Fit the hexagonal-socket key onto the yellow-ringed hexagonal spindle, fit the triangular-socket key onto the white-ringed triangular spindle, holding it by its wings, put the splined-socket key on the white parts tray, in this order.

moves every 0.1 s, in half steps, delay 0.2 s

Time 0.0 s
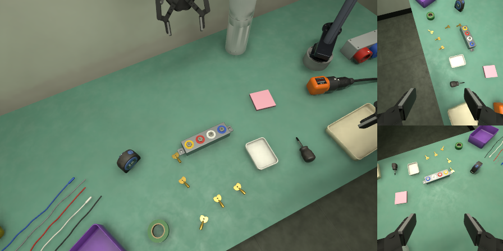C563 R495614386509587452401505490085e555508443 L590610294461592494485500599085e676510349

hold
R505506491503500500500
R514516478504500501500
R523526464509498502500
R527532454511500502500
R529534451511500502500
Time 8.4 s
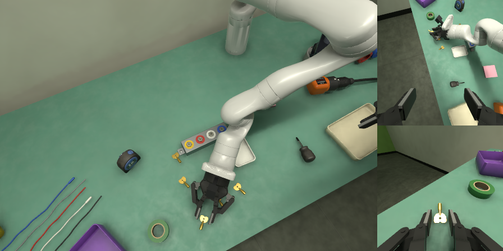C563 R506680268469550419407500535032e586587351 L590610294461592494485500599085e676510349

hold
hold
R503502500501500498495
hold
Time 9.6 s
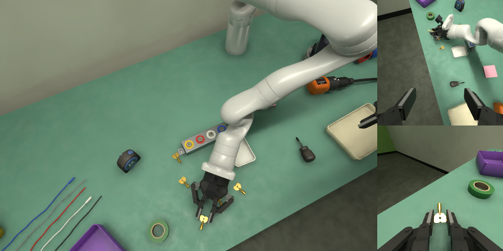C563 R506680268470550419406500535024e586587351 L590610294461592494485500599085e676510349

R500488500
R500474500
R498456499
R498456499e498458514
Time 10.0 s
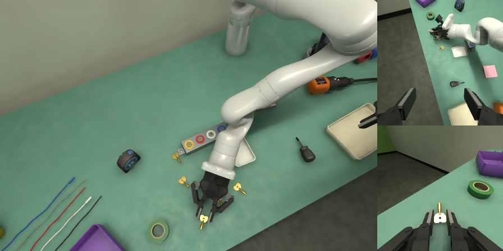C563 R506679268470550419406500535024e585586351 L590610294461592494485500599085e676510349

R498468499
R502484501
R500492500
hold
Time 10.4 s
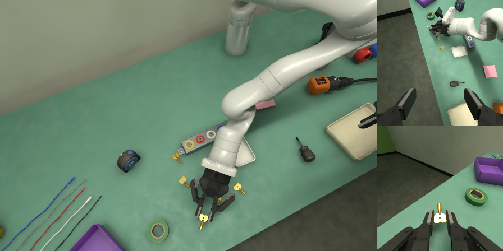C563 R506671268470550419406500535024e585578353 L590610294461592494485500599085e676510349

hold
hold
R499498507503494503500
R498496517508486507500
R495492530514480515500
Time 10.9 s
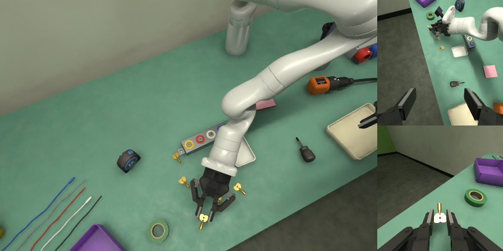C563 R506670268470550419406500535024e585577354 L590610294461592494485500599085e676510349

R494492540522474524500
R496492544525472529500e498472511
R493492547526472531500e501472514
R495490546528470532500e502472515
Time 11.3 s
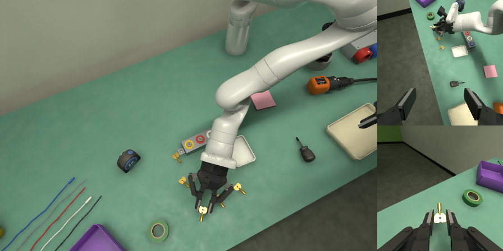C563 R506669274475555421403486521024e582572355 L590610294461592494485500599085e676510349

R492490546528470532500e504472517
R493492547528470532500e506472518
R493492547529470533500e511474520
R493490544531470535500e516476522
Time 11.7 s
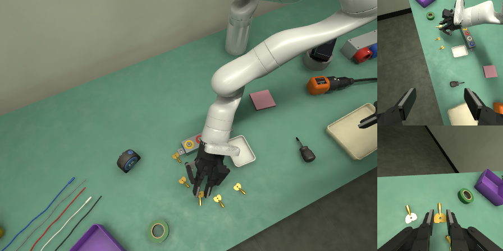C563 R504667284477565428408461494024e583567358 L590610294461592494485500599085e676510349

R493490544532470533500e517476523
R492492546532472533500
R493492542532472533500
R493492539532474530500
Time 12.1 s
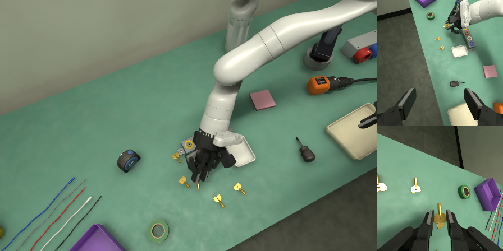C563 R503665295475575438426444463024e586562362 L590610294461592494485500599085e676511349

R494490534530476529500e523488523
R494494534529478528500e530500518
R497494531529480525500e531506516
R495494530530480523500
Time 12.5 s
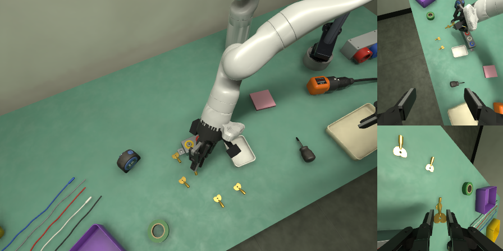C563 R501663304468581451450442436024e590558367 L590610294461592494485500599085e676511349

R493494529530480523500
R494496532530480523500
R495494530531480525500
R495494533534480525500
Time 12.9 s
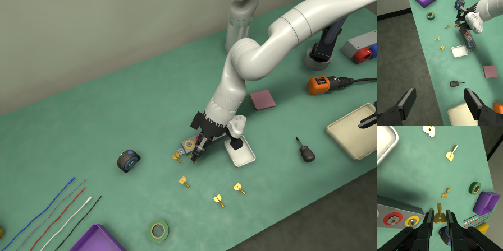C563 R500662311460584463472451418024e596560370 L590610294461592494485500599085e676510349

R494494537539478526500
R493494539543476527500
R494496537544476525500
R495512527531484516500
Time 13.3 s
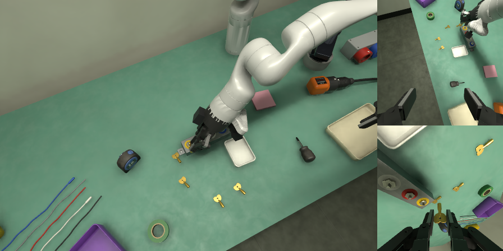C563 R499660319449583478494471405024e605567372 L590610294461592494485500599085e676510349

R498524511515492507500
R500520506506498502500
hold
hold
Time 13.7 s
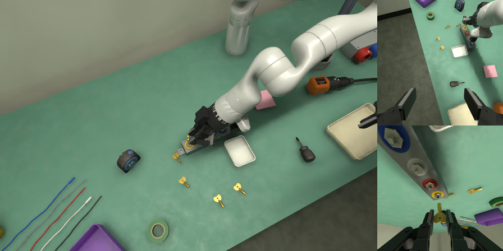C563 R498662325441580490509494401024e610576371 L590610294461592494485500599085e676510349

hold
R498506499501498498500
R497510500
R499510502
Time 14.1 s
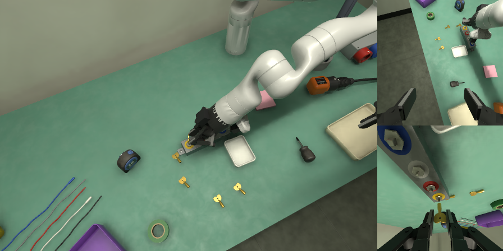C563 R498663325441580490509494401024e610576371 L590610294461592494485500599085e676510349

R502508501
R500506500
R500508500
hold
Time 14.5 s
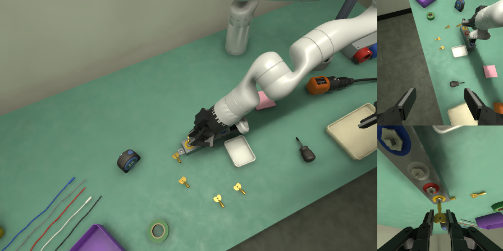C563 R498665325441580490510495401024e610576370 L590610294461592494485500599085e676510349

hold
hold
hold
R500504500
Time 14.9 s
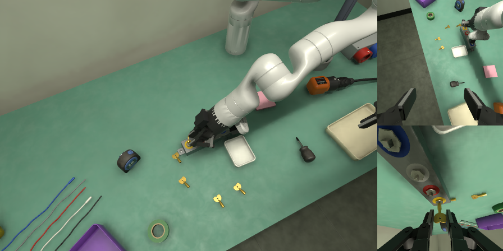C563 R498666325442580490510495401024e610577370 L590610294461592494485500599085e676510349

R500506500
R500506500
Re506512500
hold
hold
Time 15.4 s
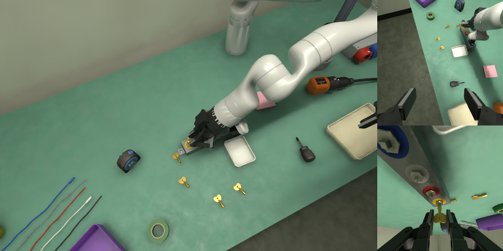C563 R498667325441580490510495401024e610577370 L590610294461592494485500599085e676510349

R500502500500500500514
hold
hold
hold
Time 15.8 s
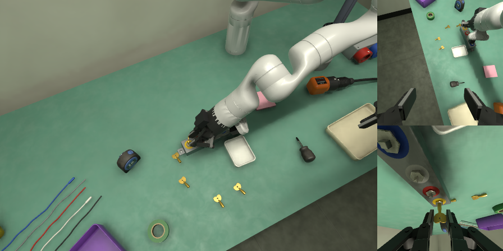C563 R498667325441580490510495401026e610579370 L590610294461592494485500599085e676510349

R501498498
R503488500
R504476501
R507460501
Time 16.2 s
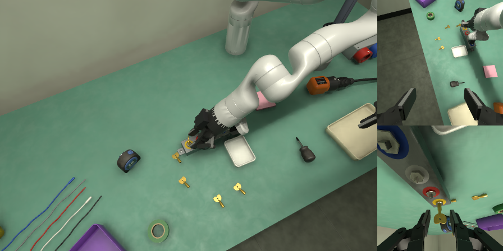C563 R498667325441580490510495401038e610579370 L590610294461592494485500599085e676510349

R509452502
R508458499
R504472501
R503484500
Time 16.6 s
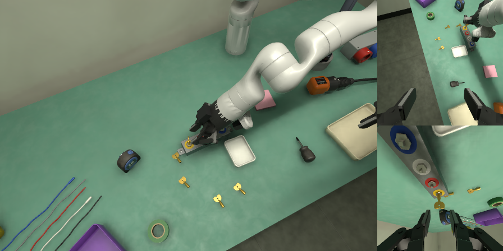C563 R500658325442581490510494401038e611575373 L590610294461592494485500599085e676510349

hold
hold
hold
R494496498495504493500
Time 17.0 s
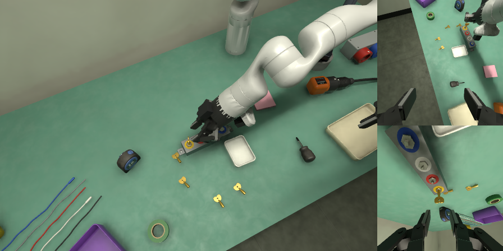C563 R500655325442581490510495401038e612573374 L590610294461592494485500599085e676510349

R490490494488510484497
R482482487478516470500
R479482484472520459500
R473490485470524452500
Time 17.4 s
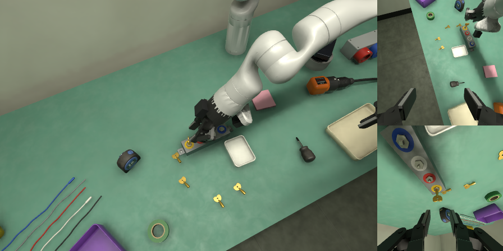C563 R499654324448584487504488401037e608569373 L590610294461592494485500599085e676510349

R476504485472526449497
R478510483474528448500
R477512480475528449500
R475514483478528449500
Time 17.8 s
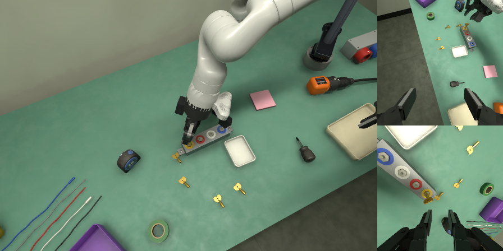C563 R494653321476594476478470407032e584550370 L590610294460592494485500599085e676510349

R478516483481526446497e363498471
R475516483482526445500e360514469
R476522482486526443500
R475536483489526443500
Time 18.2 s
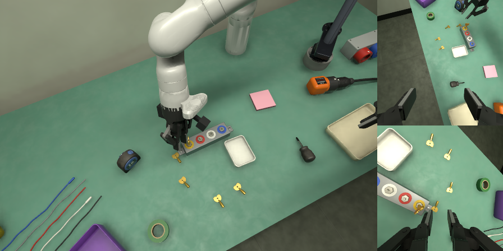C563 R488656317505593463447471420029e556545364 L590610294460592494485500599085e676510349

R475548486492524445497
R484554491495518454500
R494552495496512465500
R503550500496506480500e454548486
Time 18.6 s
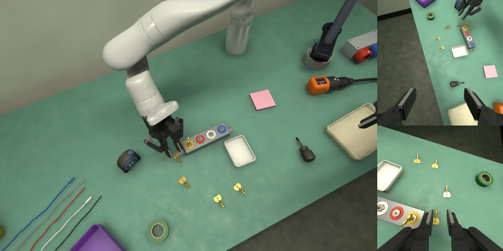C563 R483664313533582453425492434026e526554359 L590610294460592494485500599085e676510349

R509542505
R509524505
hold
hold
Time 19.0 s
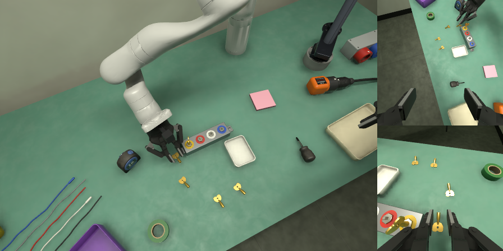C563 R484673313541576450422500437026e514564356 L590610294461592494485500599085e676510349

hold
R503512500502504501487
R504524501503508500500
R506528502501506498500
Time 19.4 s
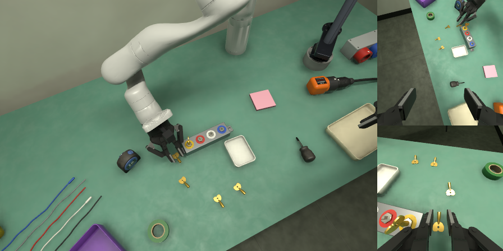C563 R484674313540576450422500437026e514564356 L590610294461592494485500599085e676510349

R500520503
R499512502500502500500
R497508500
R496504502500504500500
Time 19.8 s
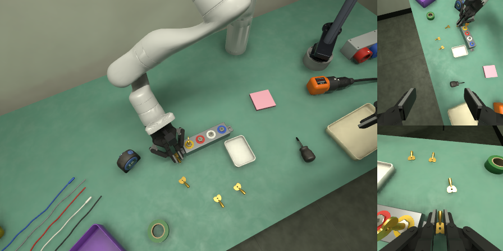C563 R485679314539577449420500440013e514566355 L590610294461592494485500599085e676510349

R492502503499508502500
R490500505499508502500
R492498509500506500500
R490500515500506500500
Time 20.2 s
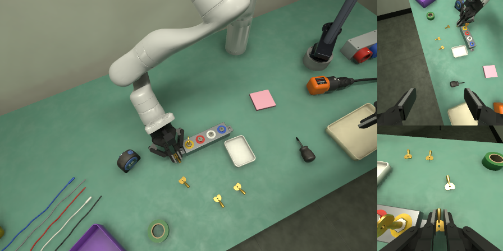C563 R483680314536577447417500444013e513567355 L590610294461592494485500599085e676510349

R487500521500508500500e496500502
R486502525500508500500
R486502525500506500500
R486502525502506501500
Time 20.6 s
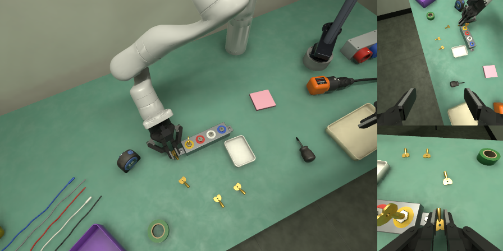C563 R481679318533577445415500448013e513566355 L590610294461592494485500599085e676510349

R489502522
R494500516501502498500
R495500512500502497509
R497490503497500497500
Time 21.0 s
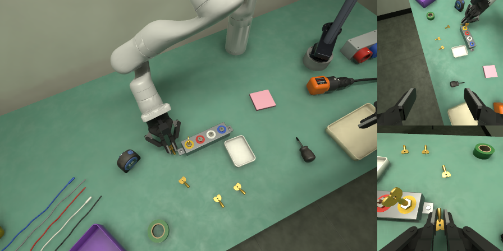C563 R479680323531577444413500451013e511565356 L590610294461592494485500599085e676510349

R500482500491498495529
R493480508481494489500
R486490522473490482500
R481494531469488478500e386556533
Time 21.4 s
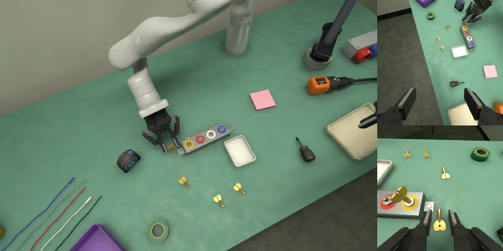C563 R478677324534573441413500450041e508564358 L590610294461592494485500599085e676510349

R482490530466488478500e392562536
R489494519478492486500e428542528
R496498505
hold
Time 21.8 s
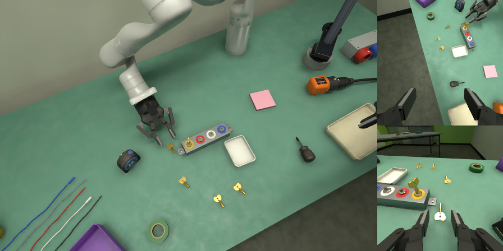C563 R474675330548553430417500444042e487573365 L590610294460592494485500599085e676510349

L500500500
R501502498498502499490
R508512491498506499500
R512522486497510500500
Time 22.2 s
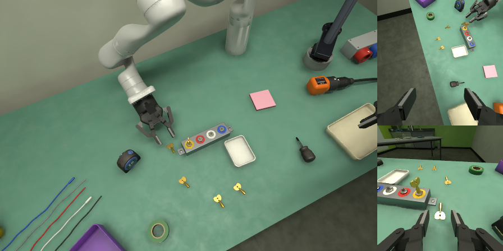C563 R474675330549551430418500443042e484575367 L590610294461592494485500599085e676510349

R512524486
R502520494
R500508500500502500500
R499502502
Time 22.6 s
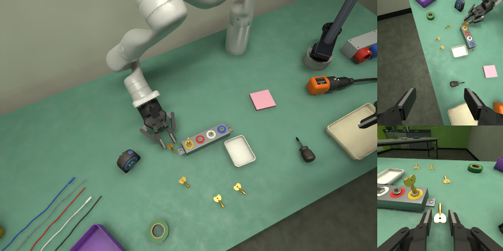C563 R476679328546550427415500447032e484577365 L590610294461592494485500599085e676510349

R500500500
hold
R500500500500500500496
R500500500
R500500500500500500492
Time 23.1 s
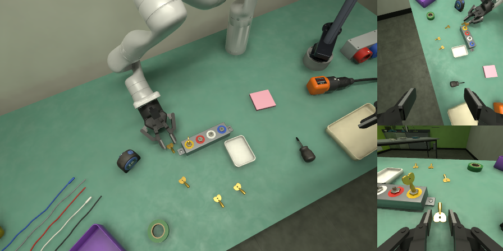C563 R476680328545550426415500448032e484578365 L590610294461592494485500599085e676510349

hold
R500500500500500500495
hold
R500500500500500500490
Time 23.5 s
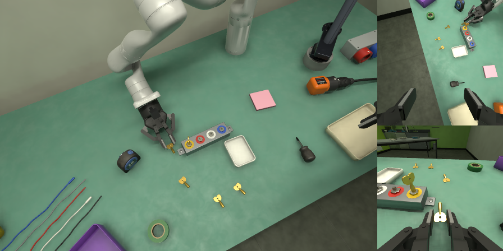C563 R476680328545550426415500448024e484578365 L590610294461592494485500599085e676510349

R500500500500500500490
R500498500500500500490
R502490501
R500480500
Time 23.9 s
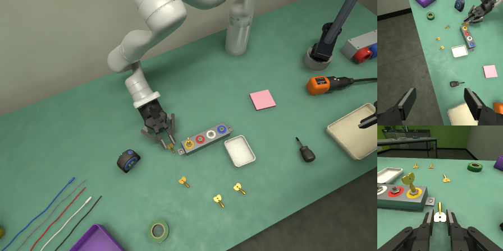C563 R476680328545550426415500448024e484578365 L590610294461592494485500599085e676510349

R500466500e513476501
R500458500
R498462499
R500476500
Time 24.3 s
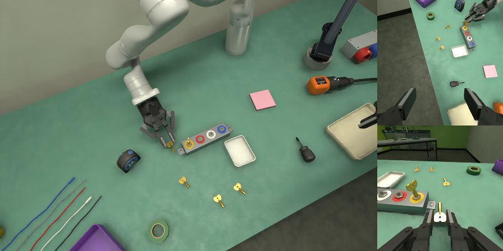C563 R476675328545550426415500448024e485575366 L590610294461592494485500599085e676510349

R503490500
hold
hold
R506482500503498505500
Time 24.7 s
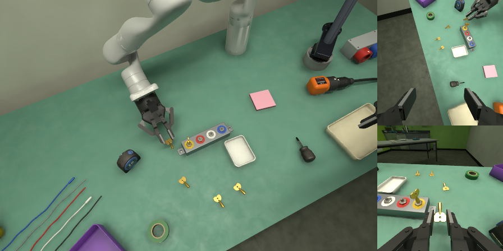C563 R476670328545550426415500448024e487570367 L590610294461592494485500599085e676510349

R514460502509498514500
R523432501515498526500e603402500
R531422503522496532500e638386506
R536430502525494538500e653392516
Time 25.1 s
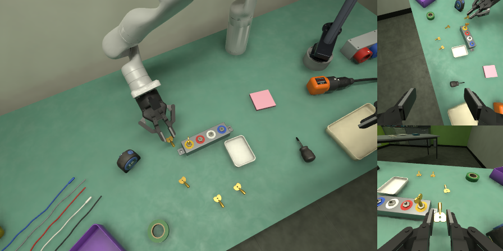C563 R478664328542556429415496447024e492564367 L590610294461592494485500599085e676510349

R536452505527494539500e652414521
R536472505527494536500
R534482503525494535500
R534488503525492535500
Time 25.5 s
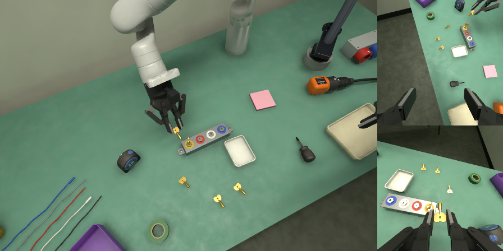C563 R486651329526577442420484442023e522542369 L590610294461592494485500599085e676511349

R534490503528492535500e629484519
R534490503528492535500e630498515
R536490505528490535500
R539490504532490536500
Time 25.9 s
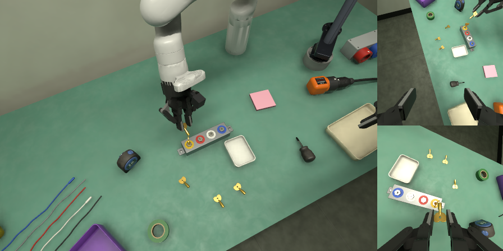C563 R494649330508591460429477433023e550535374 L590610294461592494485500599085e676511349

R540490503535490539500
R544488504540488540500
R547488504543486542500e637594492
R547502504545486542500
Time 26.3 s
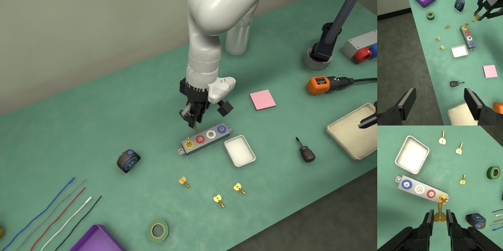C563 R502646331485597482441477423023e577539377 L590610294461592494485500599085e676511349

R546524505545488539500
R543554506544490535500
R540576506539492531500
R526576504527494521500
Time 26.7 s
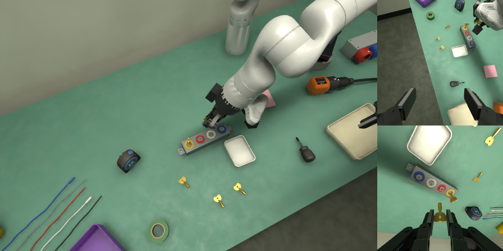C563 R512648332458590510455489412024e603561374 L590610294461592494485500599085e676511349

R511558502513496509500
R503530500
R500510500500500500500
hold
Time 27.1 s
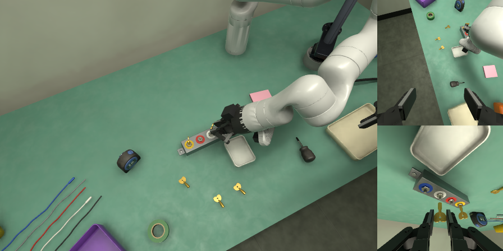C563 R517662333446581523459499409024e613583371 L590610294461592494485500599085e676510349

hold
R500504500
R498510499
R497512500
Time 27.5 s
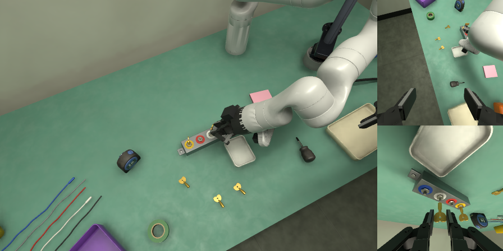C563 R517663332446581523459498409024e613584370 L590610294461592494485500599085e676510349

R500508500
R502506501
R500506500
R500504500
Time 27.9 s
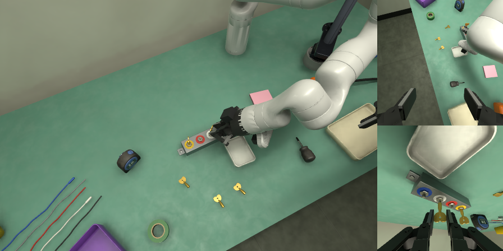C563 R516665332446581523459498409024e613585370 L590610294461592494485500599085e676510349

hold
hold
R500506500
R500510500
hold
